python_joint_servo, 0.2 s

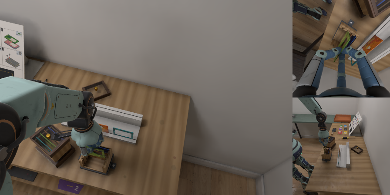R joints -4 13 124 -7 37 7, 373 8 960, -2 -7 -100, 100 5 -2, 0, tips 0 -8 146, 5 4 146, -5 4 146. Torso joints 285. Base. Camera 97 -197 1701, 59 9 -80, 28 -95 10
arm.servo_j([-0.065, 0.230, 2.157, -0.129, 0.651, 0.116])
arm.gripper.move(0.000)
arm.move_thumb(0.000, -0.008, 0.146)
arm.move_index(0.005, 0.004, 0.146)
arm.move_middle(-0.005, 0.004, 0.146)
torso.move(0.285)
base.move(0.000, 0.000, 0.000)

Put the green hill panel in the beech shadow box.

arm.servo_j([-0.080, 0.243, 2.151, -0.167, 0.657, 0.169])
arm.gripper.move(0.031)
arm.move_thumb(0.000, 0.017, 0.129)
arm.move_index(-0.022, -0.013, 0.120)
arm.move_middle(0.024, -0.013, 0.120)
